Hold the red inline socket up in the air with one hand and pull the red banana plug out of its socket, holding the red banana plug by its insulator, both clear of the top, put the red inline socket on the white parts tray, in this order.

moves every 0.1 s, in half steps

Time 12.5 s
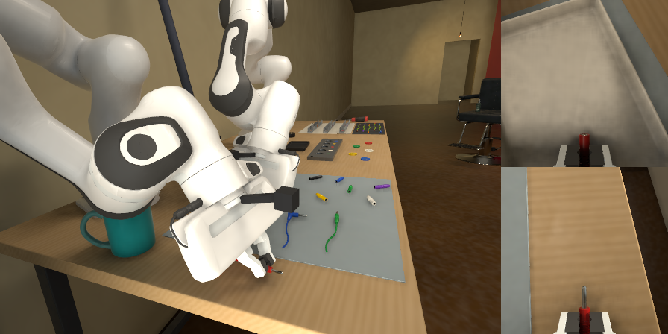C516 R502563336547584472449500414008e387457345 L494564400461584462430500571008e505443499

R500500498500500500500
R500502500
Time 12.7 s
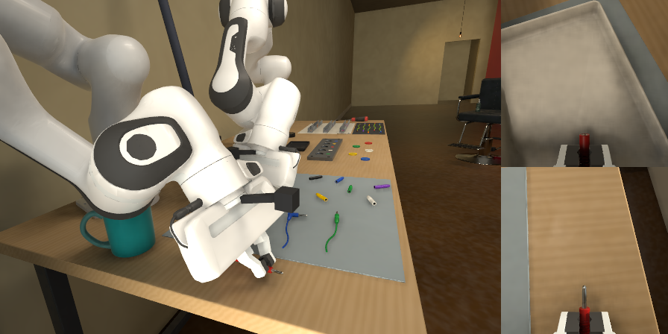C516 R503563336548584472449500414008e387457345 L494562399461584461430501571008e505442499

hold
hold
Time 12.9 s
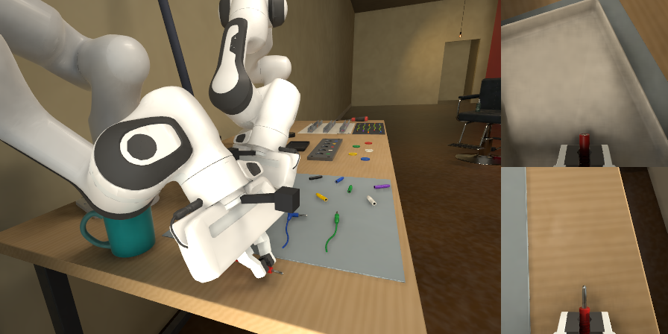C516 R503563336547584472449500414008e387457345 L494562400461584461430500571008e505442499

R510496497 L500502500
R522492493 L500504500
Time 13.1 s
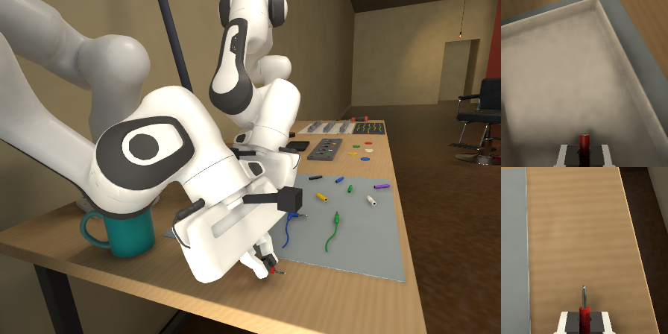C516 R504563335547584472449500414008e388457344 L494563400461584462430500571008e505442499

R536494492 L500506500
R543502488 L498504500
